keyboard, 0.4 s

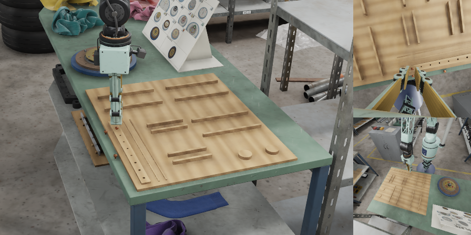R -147 854 1490, 0 100 0, 2 0 -100, 20. Base. Camera 919, 2 50 87, 100 -4 0

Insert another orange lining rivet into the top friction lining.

> a1 f22 s1
